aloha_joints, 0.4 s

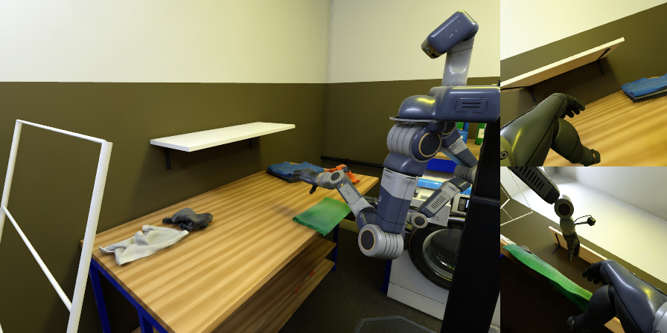R joints -50 -41 0 85 33 62 -23, 307 -109 806, 84 30 -44, 42 15 90, 80, tips 15 -1 124, 21 94 126, 4 94 126, -13 95 121, -28 96 107. L joints 54 16 -92 104 -29 -37 63, 526 2 928, 57 -36 -74, -80 0 -60, 80, tips 15 1 125, 21 -94 125, 4 -95 125, -13 -94 122, -28 -95 107. Torso joints 590. Base. Camera -49 1040 1354, 63 -72 -28, -76 -65 -3
[0.935, 0.282, -1.613, 1.821, -0.501, -0.641, 1.091, 0.84, 0.015, 0.001, 0.125, 0.021, -0.094, 0.125, 0.004, -0.095, 0.125, -0.013, -0.094, 0.122, -0.028, -0.095, 0.107, -0.868, -0.716, 0.007, 1.490, 0.582, 1.088, -0.396, 0.83, 0.015, -0.001, 0.124, 0.021, 0.094, 0.126, 0.004, 0.094, 0.126, -0.013, 0.095, 0.121, -0.028, 0.096, 0.107, 0.590, 0.000, 0.000, 0.000]

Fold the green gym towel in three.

[0.815, -0.011, -1.236, 1.716, -0.474, -0.404, 0.943, 0.84, 0.015, 0.001, 0.125, 0.021, -0.095, 0.125, 0.004, -0.095, 0.125, -0.013, -0.095, 0.122, -0.028, -0.095, 0.107, -0.868, -0.716, 0.007, 1.490, 0.582, 1.088, -0.396, 0.83, 0.015, 0.000, 0.124, 0.021, 0.094, 0.125, 0.004, 0.094, 0.126, -0.013, 0.095, 0.121, -0.028, 0.095, 0.107, 0.590, 0.000, 0.000, 0.000]
